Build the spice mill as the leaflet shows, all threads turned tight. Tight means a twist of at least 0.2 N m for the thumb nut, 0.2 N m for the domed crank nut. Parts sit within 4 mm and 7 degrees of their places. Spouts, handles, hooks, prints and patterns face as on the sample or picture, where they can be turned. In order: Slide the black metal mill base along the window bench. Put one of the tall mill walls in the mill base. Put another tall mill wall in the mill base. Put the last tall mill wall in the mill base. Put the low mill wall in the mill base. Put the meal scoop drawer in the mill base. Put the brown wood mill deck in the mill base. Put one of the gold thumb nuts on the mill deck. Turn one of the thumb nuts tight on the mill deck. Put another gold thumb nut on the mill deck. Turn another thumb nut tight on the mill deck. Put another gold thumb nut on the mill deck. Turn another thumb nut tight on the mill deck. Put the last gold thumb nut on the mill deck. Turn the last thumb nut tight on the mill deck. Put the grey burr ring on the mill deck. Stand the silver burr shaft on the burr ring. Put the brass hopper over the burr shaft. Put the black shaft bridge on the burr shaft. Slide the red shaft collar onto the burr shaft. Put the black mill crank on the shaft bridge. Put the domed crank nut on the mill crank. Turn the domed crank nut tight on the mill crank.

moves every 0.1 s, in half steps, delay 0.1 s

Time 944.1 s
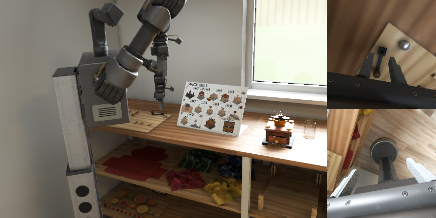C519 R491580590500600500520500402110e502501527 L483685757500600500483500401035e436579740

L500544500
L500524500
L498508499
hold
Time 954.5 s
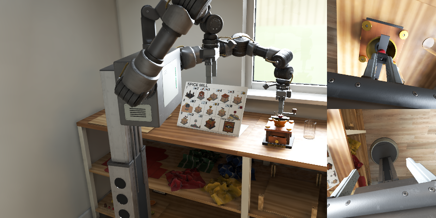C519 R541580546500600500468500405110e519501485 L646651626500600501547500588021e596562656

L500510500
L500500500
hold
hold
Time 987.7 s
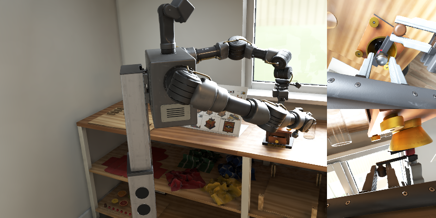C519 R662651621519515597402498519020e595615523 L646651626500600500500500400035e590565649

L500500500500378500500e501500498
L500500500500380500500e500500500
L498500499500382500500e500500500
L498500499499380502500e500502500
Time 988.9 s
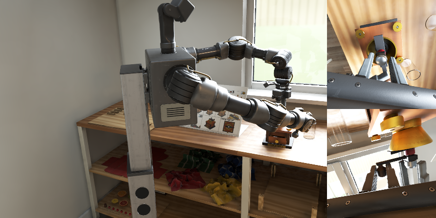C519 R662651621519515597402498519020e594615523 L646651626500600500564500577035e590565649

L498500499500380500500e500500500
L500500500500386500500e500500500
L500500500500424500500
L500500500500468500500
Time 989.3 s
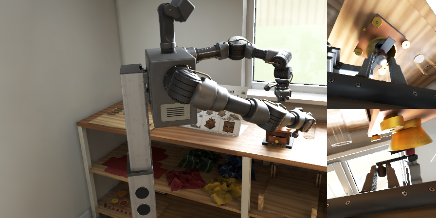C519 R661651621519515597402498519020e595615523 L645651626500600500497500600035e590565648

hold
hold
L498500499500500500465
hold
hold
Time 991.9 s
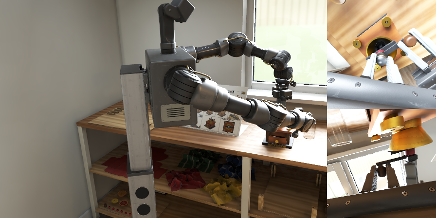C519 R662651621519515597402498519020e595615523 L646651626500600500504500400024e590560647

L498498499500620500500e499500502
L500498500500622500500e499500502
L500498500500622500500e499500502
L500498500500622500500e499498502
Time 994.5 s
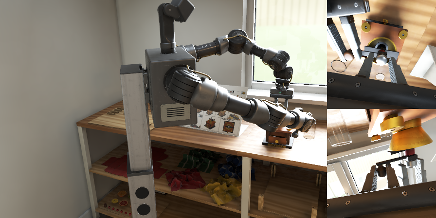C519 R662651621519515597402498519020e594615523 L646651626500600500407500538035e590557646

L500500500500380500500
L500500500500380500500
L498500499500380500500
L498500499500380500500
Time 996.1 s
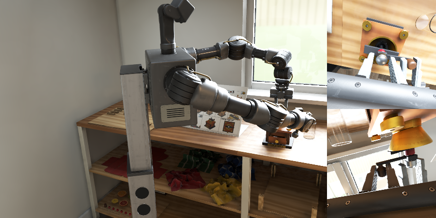C519 R662651621519515597402498519020e595615523 L645651626500600500596500473035e590565649

L500498500500380500500e501498498
L498498499500380500500e500500500
L498500499500378500500e500500500
L500500500500380500500e500500500
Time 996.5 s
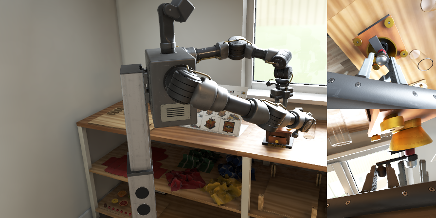C519 R662651621519515597402498519020e594615523 L646651626500600500586500552035e590565648

L500500500500380500500e500500500
L500498500500380500500e500500500
L498500499500378500500e500500500
L498500499498404499500
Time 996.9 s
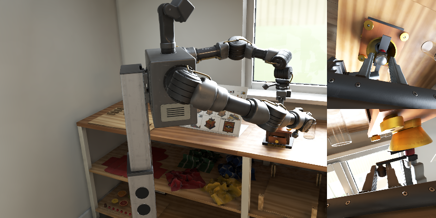C519 R661651621519515597402498519020e594615523 L646651626500600500521500598035e590565648

L500500500498448499500
hold
L500500500500498500500
hold
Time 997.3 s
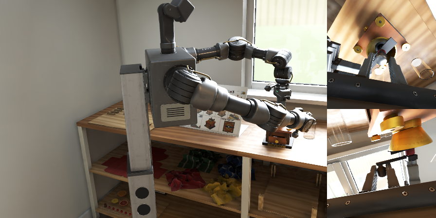C519 R662651621519515597402498519020e594615523 L646651626500600500498500600035e590565649

hold
L500500500500500500465
hold
hold
hold
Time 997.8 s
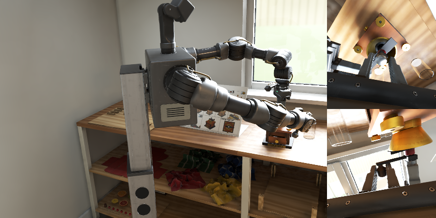C519 R662651621519515597402498519020e594615523 L646651626500600500498500600027e590566649

hold
hold
L498498499500508500500
L498498499500546500500e499486496
L500498500500588500500
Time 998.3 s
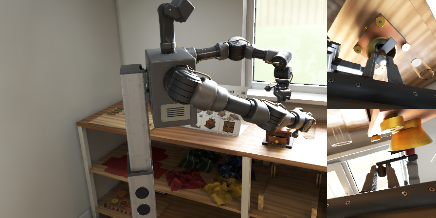C519 R661651621518515597402498519020e594615523 L646651626500600500502500600025e590565649

L498498499502614501500
L498500499502618501500
L498500499500620500500
L499500502500622500500e499488498
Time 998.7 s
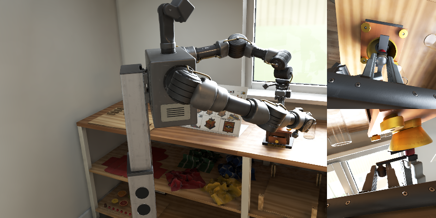C519 R661651621519515597402498519020e594615523 L646651626500600500569500572025e590561647

L499500502501622498500e499496504
L499500502501620498500e499498502
L500500500500620500500e500502500
L500500500500620500500
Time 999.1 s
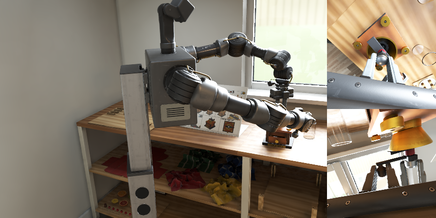C519 R661651622519515597402498519020e594615523 L645651626500600500600500499025e590560647

L500500500501620498500e499498502
L500500500501620498500e499500504
L500500500501620498500e501506504
L500500500500622500500
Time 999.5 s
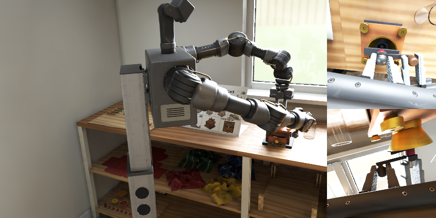C519 R662651621519515597402498519020e595615523 L645651626500600500568500427025e590560647

L500500500500620500500e499500502
L498500499500622500500e499502504
L500500500500620500500e499504504
L500500500500620500500e499500502
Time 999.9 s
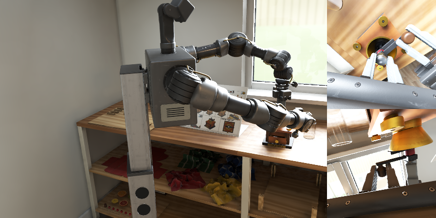C519 R662651621519515597402498519020e595615523 L645651626500600500493500400025e590560647

L500500500500620500500
L500500500500622500500e499498502
L500500500500622500500e499500504
L500500500500620500500e499502504
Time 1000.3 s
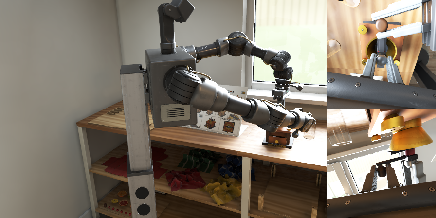C519 R662651621519515597402499519020e595615523 L646651626500600500423500437025e590560647

L500500500500620500500e499500502
L500500500500620500500
L500500500500622500500e499488498
L500500500501614498500
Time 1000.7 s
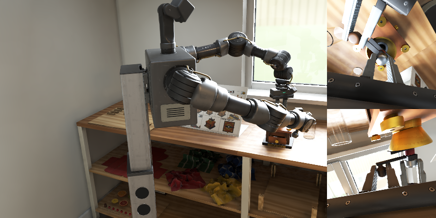C519 R662651621519515597402499519020e594615523 L646651626500600500401500512025e590558646

L498500499500578500500
hold
R500500500499500502500
hold
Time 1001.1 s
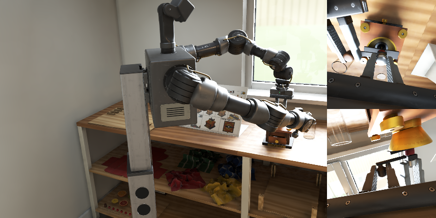C519 R661651621518515597402498519020e594615523 L646651626500600500416500554024e590557645

hold
L500500500498500499510
hold
hold
hold
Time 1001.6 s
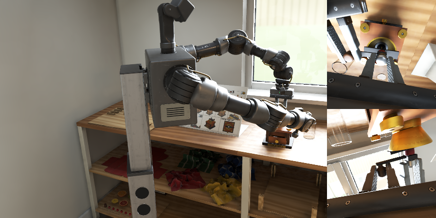C519 R662651621519515597402498519020e594615523 L645651626500600500416500554034e590557646

L500498500501476498500
L500498500500432500500
L498498499500398500500
L500500500500382500500
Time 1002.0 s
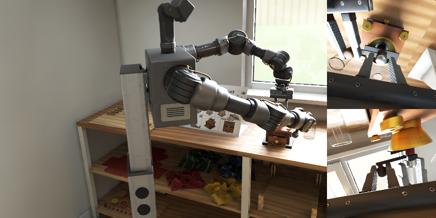C519 R662651621519515597402498519020e594615523 L646651626500600500404500528034e590559647

L500500500500382500500
L500500500500380500500
L498500499500382500500
L498500499500382500500e502516501
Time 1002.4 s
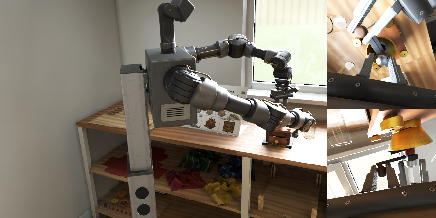C519 R662651621519515597402498519020e594615523 L646651626500600500419500442034e590564649

Re501502498 L500500500500382500500e501504496
L500500500500380500500e500496494
L498500499500380500500
L501496498500380500500e501500498
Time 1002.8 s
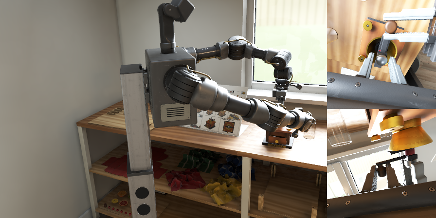C519 R662651622519515597402498519020e595615523 L645651626500600500476500403034e590565649

L500498500500380500500e501498498
L500500500500380500500e501498498
L498500499500380500500e500502500
L500498500500380500500e500498500
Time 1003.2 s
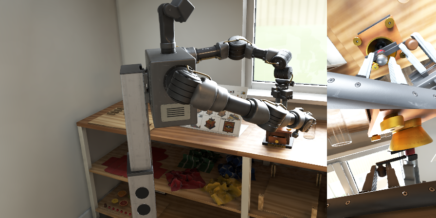C519 R662651621519515597402498519020e595615523 L646651626500600500554500416034e590565648

L500500500500382500500e499496502
L498500499500380500500e500500500
L498500499500380500500e500502500
L500498500500380500500e500500500
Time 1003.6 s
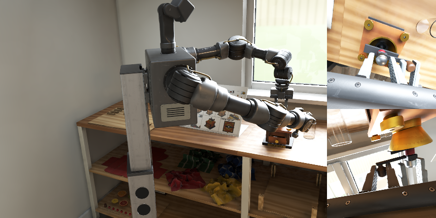C519 R662651621519515597402498519020e595615523 L645651626500600500598500481034e590565648

L500498500500380500500e500500500
L500500500500380500500e500498500
L498500499498378499500e500500500
L498500499498380499500e499498502
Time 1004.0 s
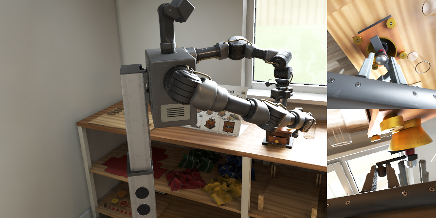C519 R662651621519515597402498519020e594615523 L646651626500600500582500557034e590564648

L500498500500402500500
L500500500500448500500
hold
L498500499500498500500
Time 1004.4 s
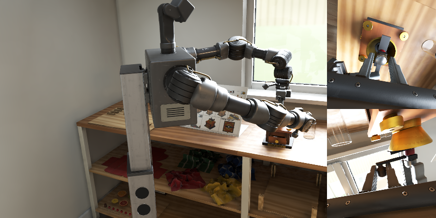C519 R662651621519515597402498519020e595615523 L646651626500600500540500591034e590565649

hold
hold
L500500500500500500466
hold
hold
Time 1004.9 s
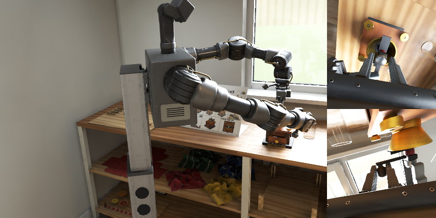C519 R662651621519515597402498519020e595615523 L645651626500600500540500592025e590565649

hold
hold
L500500500500490500500
L500500500500478500500e500498500
L500500500500470500500
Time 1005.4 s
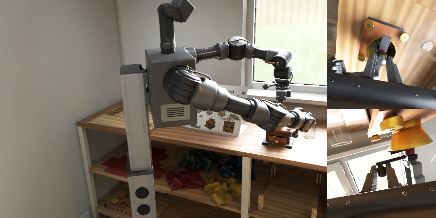C519 R662651621519515597402498519020e595615523 L645651626500600500536500593024e590565648

L500500500500470500500e500496500
L500500500500480500500
hold
hold
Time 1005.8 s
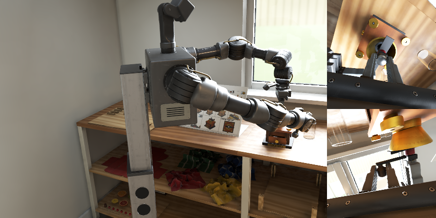C519 R662651621519515597402498519020e594614523 L646651626500600500521500598024e591565648

L500502500
L500506500500504500500
L500506500500526500500
L500506500500550500500
L500506500500566500500
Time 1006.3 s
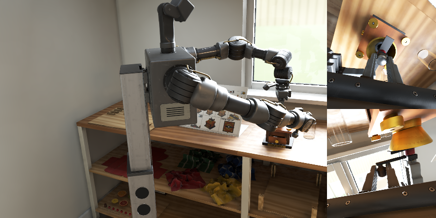C519 R662651621519515597402498519020e594615524 L646651626500600500530500595024e590564648

L500506500500570500500
L500506500500570500500
L500506500500570500500e499482489
L500506500500570500500
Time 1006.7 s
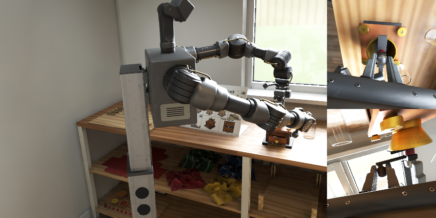C519 R661651621519515597402498519020e594615523 L646651626500600500569500572024e590561648

L500506500500570500500e499492496
L500506500502570501500
L500506500500570500500e502510501
L500506500500572500500
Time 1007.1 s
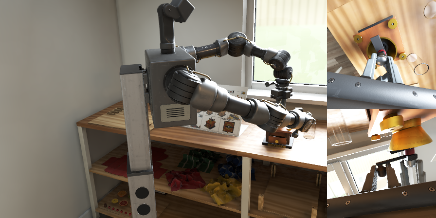C519 R661651621519515597402498519020e595615523 L646651626500600500594500534024e590560647

L500506500500570500500e501510504
L500506500500570500500
L500506500500570500500
L500506500500572500500e499500502
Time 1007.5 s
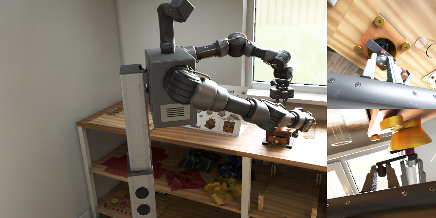C519 R661651621519515597402498519020e595615523 L646651626500600500598500482024e590560647

L498506499501570498500
L500506500500570500500e499502504
L500506500500568500500e499504502
L500506500500560500500e501510502
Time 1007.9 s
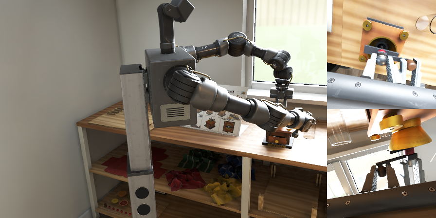C519 R661651621519515597402498519020e595615523 L646651626500600500584500445024e590560647

L500506500500550500500
L500506500500542500500
L498506499500540500500
L498506499500540500500e501508504
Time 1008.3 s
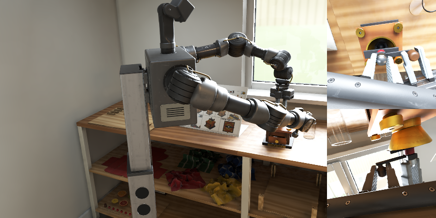C519 R661651621519515597402498519020e594615523 L646651626500600500559500419024e590560647

L498506499500540500500
L499506502500540500500
L498506501500540500500
L498506501499540502500e500504500
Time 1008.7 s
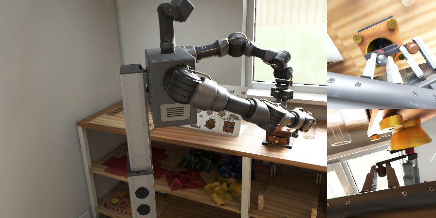C519 R661651621519515597402498519020e594615523 L646651626501600500539500408024e590560647

L498504501499538502500
L498504499499530502500
L498504499500522500500
R500500500500500500500 L500500500500496500500
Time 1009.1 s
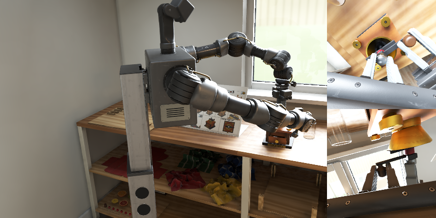C519 R661651621519515597402498520020e595615523 L646651626500600500520500402024e590560647

hold
hold
hold
hold
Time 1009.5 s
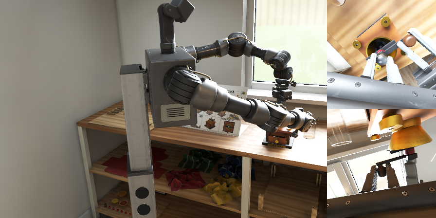C519 R661651621519515597402498519020e595615522 L646651626500600500523500403024e590560647

R499500502500500500510
R499500502500500500507
hold
R500500500
hold
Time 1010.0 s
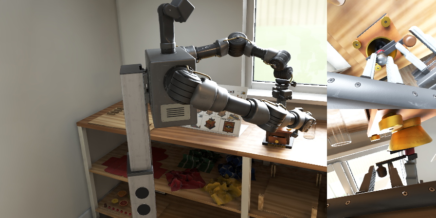C519 R661651622519515597402497519027e595615523 L646651626500600500523500403024e590560647

hold
hold
hold
R500500500500500500473
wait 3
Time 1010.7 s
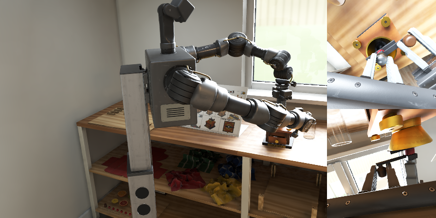C519 R661651621519515597402497519020e595615523 L646651626500600500523500403024e590560647

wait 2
L500500500500504500500
L500500500500510500500
L500500500500512500500
L500500500500516500500
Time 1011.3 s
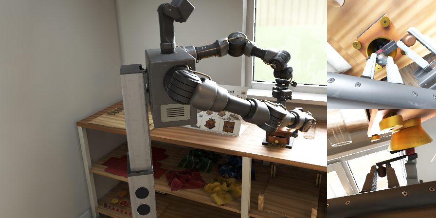C519 R662651621519515597402497520020e595615523 L646651626500600500518500402024e590560647

L500500500500534500500e501502498
L500500500500554500500
L500500500500564500500e499502502
L500500500500568500500
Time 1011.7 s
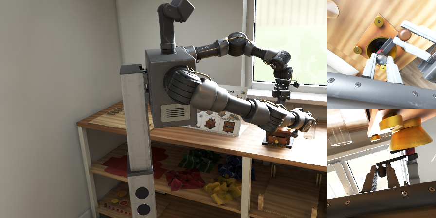C519 R662651621519515597402497520020e595615522 L646651626500600500488500401024e590559647

L500500500500568500500e501508504
L500500500500566500500
L498500499500552500500
L498500499500536500500e499500502
